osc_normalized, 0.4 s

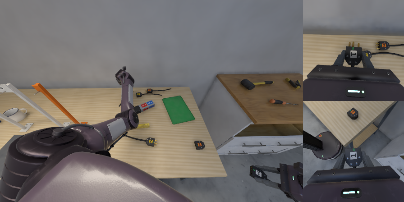R 438 -370 928, 9 57 -82, 99 -15 1, 50. L 651 558 956, 50 25 -83, 43 -90 -1, 49. Base. Head 29 47. Camera 126 38 1513, 60 33 -73, 49 -87 0

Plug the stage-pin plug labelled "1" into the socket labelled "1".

[0.160, 0.397, 0.095, 0.059, -0.096, 0.207, 0.28, -0.155, -0.429, 0.153, 0.115, 0.058, -0.374, 0.28, 0.000, 0.000, 0.000, 0.000, 0.000]
